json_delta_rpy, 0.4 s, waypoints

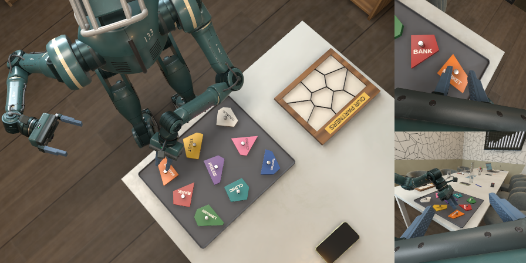R 263 -321 1025, 68 73 -7, 71 -64 28, 110. L 440 -100 836, 34 -46 -82, -81 -58 -1, 31. Base. Camera 829 -30 2271, -29 7 -95, 46 88 -8

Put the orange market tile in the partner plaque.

{"left": {"position": {"x": 10.0, "y": -3.4, "z": -56.9}, "grip": 0.20}, "base": {"forward": 0.0, "left": 0.1, "turn_left": 0.0}}
